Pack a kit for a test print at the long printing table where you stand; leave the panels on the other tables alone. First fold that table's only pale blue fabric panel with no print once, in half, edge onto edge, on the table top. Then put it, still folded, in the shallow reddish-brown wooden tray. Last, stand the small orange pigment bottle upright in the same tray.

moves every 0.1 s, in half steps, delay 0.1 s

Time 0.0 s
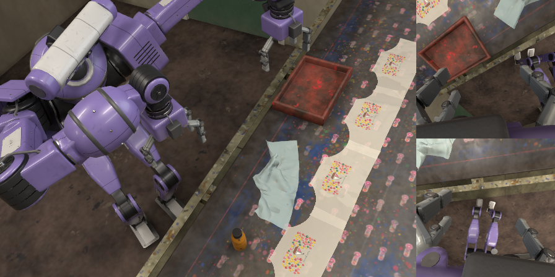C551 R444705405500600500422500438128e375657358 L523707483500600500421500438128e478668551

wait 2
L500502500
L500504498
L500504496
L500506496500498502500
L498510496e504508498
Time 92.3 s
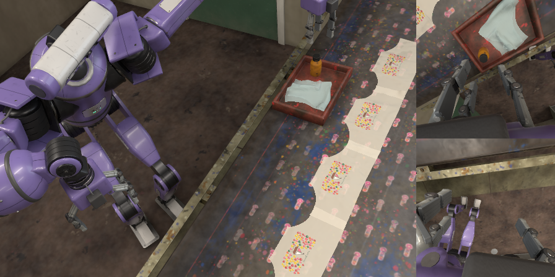C551 R399716369500600500422500438128e318666348 L556720522500600500421500438055e476664549

hold
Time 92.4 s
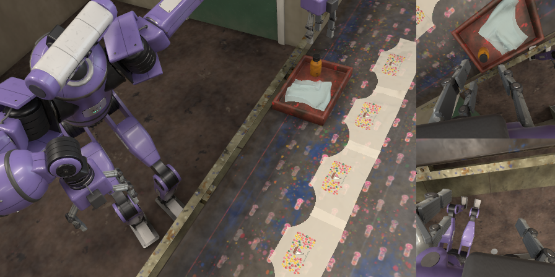C551 R399716369500600500422500438128e318666348 L556720522500600500421500438055e476664549

done
